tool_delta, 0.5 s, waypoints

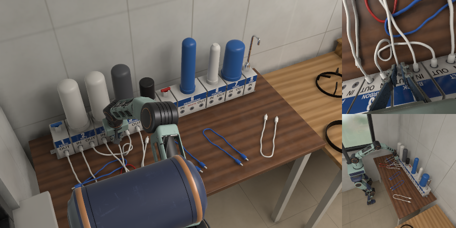R -257 1246 996, -12 95 28, -91 1 -41, 14. Base. Camera 1298, -1 74 68, 100 1 0

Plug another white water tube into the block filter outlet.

R486500501500498500486
